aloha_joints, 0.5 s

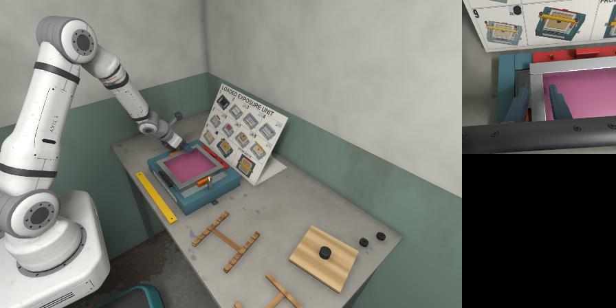R joints -35 35 120 -120 20 -36, 567 271 90, 62 7 -78, 11 -99 0, 30. Torso joints 531. Base. Camera 273 -589 735, 40 68 -61, 86 -52 -1
[-0.606, 0.614, 2.101, -2.094, 0.350, -0.622, 0.27, 0.531, 0.000, 0.000, 0.000]

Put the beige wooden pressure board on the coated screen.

[-0.379, 0.528, 2.133, -1.946, 0.233, -0.907, 0.45, 0.531, 0.000, 0.000, 0.000]
